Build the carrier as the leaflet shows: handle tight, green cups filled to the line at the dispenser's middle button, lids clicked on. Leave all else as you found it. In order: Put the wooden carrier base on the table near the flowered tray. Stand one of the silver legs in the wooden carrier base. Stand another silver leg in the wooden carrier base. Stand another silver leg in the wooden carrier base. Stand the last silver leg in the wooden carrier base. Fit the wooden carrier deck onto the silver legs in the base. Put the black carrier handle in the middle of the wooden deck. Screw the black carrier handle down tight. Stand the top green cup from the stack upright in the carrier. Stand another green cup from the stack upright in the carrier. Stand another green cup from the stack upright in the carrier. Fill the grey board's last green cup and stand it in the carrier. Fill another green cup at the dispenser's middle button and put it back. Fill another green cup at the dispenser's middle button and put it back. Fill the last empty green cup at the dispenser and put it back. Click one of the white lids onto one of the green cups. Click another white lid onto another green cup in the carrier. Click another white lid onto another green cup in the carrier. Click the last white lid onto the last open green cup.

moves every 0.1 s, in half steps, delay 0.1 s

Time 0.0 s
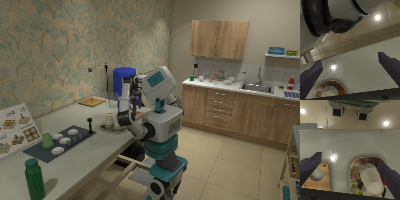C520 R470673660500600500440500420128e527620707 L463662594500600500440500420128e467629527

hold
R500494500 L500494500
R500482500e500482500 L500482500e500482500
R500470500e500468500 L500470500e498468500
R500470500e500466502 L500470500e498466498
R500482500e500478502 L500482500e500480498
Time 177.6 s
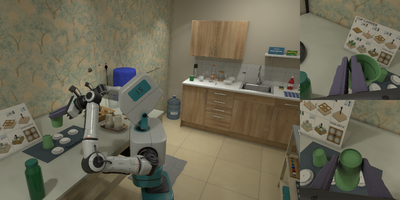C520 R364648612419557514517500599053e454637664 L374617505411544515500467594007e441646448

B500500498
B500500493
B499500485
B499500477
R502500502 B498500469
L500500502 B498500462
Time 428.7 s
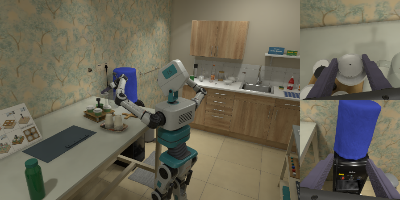C520 R528650828427541555560499580074e632668769 L392660740423558528535500594055e445644648

L521584496500456500500
L518580481500462500500e517522540
L511564484500476500500
L506536491
L503514496
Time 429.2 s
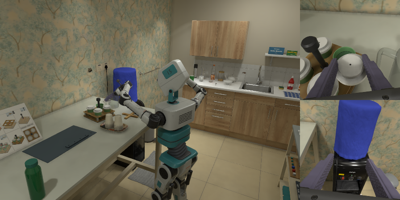C520 R528650828427540555560500580074e633668769 L396679740418557505507500600055e451650662

L500500498500498500500
hold
hold
L470506495500500498500
L441512489
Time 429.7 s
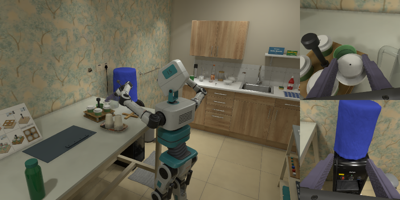C520 R528650828427540555560500580074e633668769 L396680740418557505506500600055e451651662

L425516486500500498500
L427516489
L449524491
L472530495500500500500
L488528498
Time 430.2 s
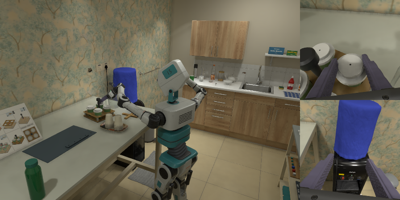C520 R528650828427540555560500580074e633668769 L379685737419559504505500600055e448655661

L498522500
L500532498
L500534500
L500534498
L500532498497500493500
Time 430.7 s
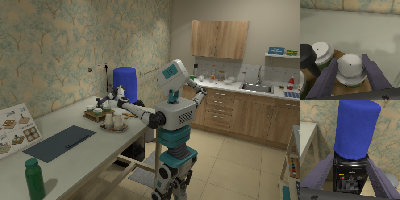C520 R528649828427540555560500580074e633668769 L378687737417556505505499600055e447657660

L500520500
L500508500
L500504498
hold
L502504498
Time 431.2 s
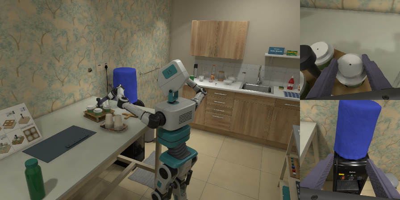C520 R528650828427540555560500580074e633668769 L378687737419558505506499600055e447657661

hold
hold
hold
L502504498498500498513
hold
